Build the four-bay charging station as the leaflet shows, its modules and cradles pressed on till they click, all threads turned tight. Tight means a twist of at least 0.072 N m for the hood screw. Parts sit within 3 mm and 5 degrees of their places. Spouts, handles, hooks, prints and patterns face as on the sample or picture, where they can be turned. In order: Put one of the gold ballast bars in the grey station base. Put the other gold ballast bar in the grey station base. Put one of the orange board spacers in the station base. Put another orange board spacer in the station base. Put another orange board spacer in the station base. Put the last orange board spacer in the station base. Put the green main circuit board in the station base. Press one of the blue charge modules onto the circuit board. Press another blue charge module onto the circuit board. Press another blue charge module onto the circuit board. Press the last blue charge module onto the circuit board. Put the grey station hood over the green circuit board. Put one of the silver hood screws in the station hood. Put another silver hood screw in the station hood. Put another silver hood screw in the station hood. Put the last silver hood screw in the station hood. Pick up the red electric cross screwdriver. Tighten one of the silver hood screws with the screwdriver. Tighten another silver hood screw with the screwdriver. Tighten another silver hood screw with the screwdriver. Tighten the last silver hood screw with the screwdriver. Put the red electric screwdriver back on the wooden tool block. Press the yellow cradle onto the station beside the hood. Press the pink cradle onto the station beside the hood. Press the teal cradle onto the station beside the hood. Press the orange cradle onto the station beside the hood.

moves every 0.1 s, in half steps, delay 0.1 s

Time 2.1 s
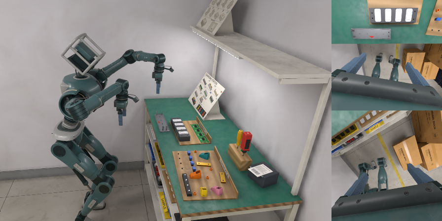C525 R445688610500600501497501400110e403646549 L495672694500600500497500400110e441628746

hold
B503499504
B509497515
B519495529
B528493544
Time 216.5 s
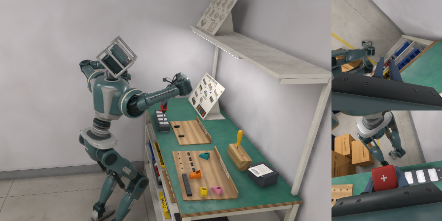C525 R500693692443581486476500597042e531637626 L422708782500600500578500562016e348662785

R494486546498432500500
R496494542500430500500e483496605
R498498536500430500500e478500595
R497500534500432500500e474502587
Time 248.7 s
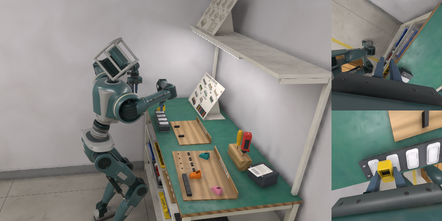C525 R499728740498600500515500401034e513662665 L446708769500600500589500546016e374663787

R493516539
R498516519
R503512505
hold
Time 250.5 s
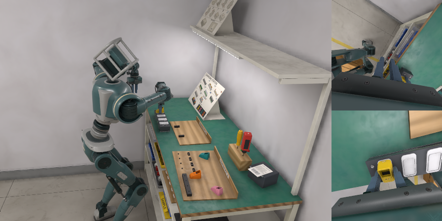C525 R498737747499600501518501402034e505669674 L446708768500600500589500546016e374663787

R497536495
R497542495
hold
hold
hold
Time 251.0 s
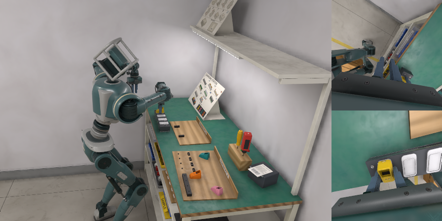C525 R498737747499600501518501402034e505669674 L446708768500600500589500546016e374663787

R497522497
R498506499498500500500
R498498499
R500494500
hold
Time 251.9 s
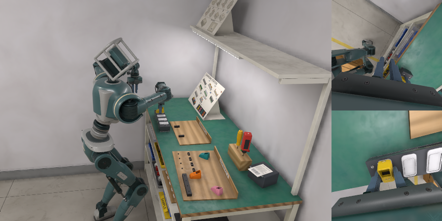C525 R498737747499600501518501402034e505669674 L446708769500600500589500546016e374663786

R498470499 L450502549
R500444500500500500505 L452502549
R502434500 L461500541
R502442493 L472500529
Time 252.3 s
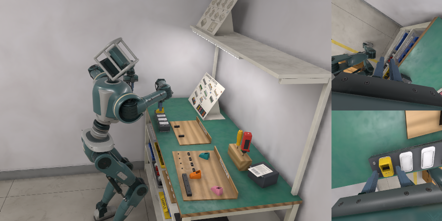C525 R498729747499600501518501402050e505666673 L437708779500600500589500546016e365672783

R512464466498504500500e526464471 L485500516
R525488434500508500500e556472441 L495500505
R538500404500510500500e573474412
R543502389500512500500
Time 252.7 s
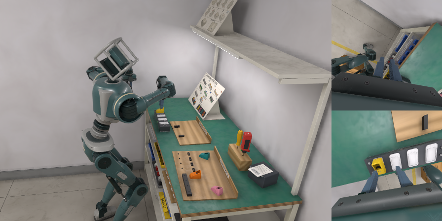C525 R501723738499600501515501401050e511659667 L434708782500600500589500546016e362675781

R545502382498516500500
R545504380498516500500
R547504379498518500500
R547504379500518500500
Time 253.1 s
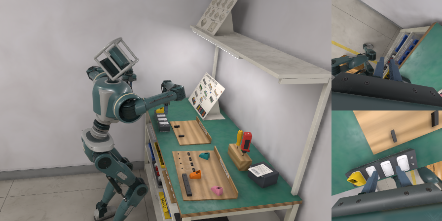C525 R510723713499600500504500400050e525655644 L434708782500600500589500546016e362675781

R547504379500520500500
R546506377498520500500e516494379
R546506377498520500500e505496377
R545504380498522500500e496502375
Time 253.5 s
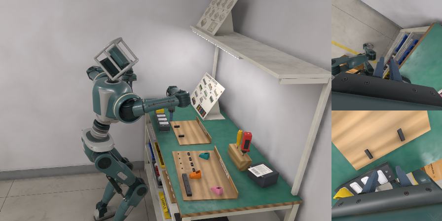C525 R520724688499600501490501400050e531654619 L434708782500600500589500546016e362675781

R545504380498522500500e486508378
R547504381498522500500e477512380
R547504379498522500500e467516382
R547504379500522500500
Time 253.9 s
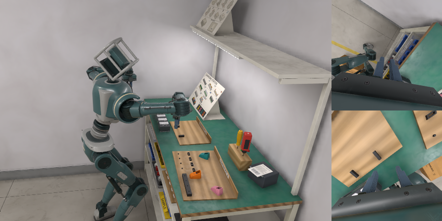C525 R529725663499600501474501403050e529655593 L434708782500600500589500546016e362675781

R545504380500522500500
R545504382498522500500
R547504381498524500500
R547504379498524500500
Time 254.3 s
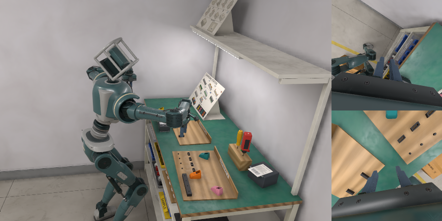C525 R538725639499600501459501409050e518661569 L434708782500600500589500546016e362675781

R545504380498522499500
R545504382498522499500
R545504382500522500500
R545504380500522500500
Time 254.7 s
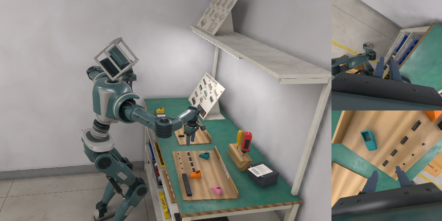C525 R547726617500600501446501416050e505668554 L434708782500600500589500546016e362675781

R545504380498522500500
R547502381498520499500
R547502381500520498500
R545504380500520500500
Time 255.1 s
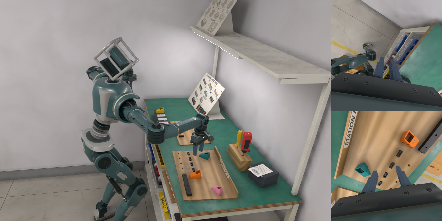C525 R557727592500600501434501425050e496672548 L434708782500600500589500546016e362675781

R545504380498518500500
R547504381498518499500
R548504383500516498500
R548504383500516498500
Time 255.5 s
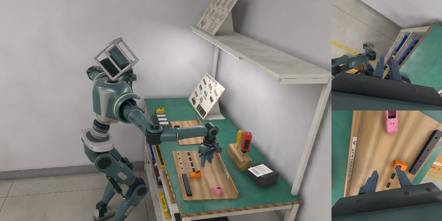C525 R567728563500600502423501436050e494673546 L434708782500600500589500546016e362675781

R544508392498514500500
R540512404498512500500
R533522424498508499500e543484531 Le500500502
R524528447498506499500
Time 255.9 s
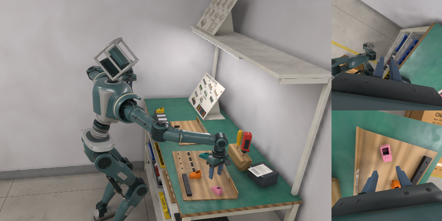C525 R576730541500600502417501444050e501671551 L434708782500600500589500546016e362675781

R516526473
R507526488
R503514497500500498500
hold
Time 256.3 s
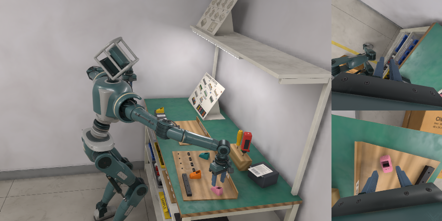C525 R578735536500600501416500445050e507670555 L434708782500600500589500546016e362675781

R500500502
hold
hold
hold
R500526500
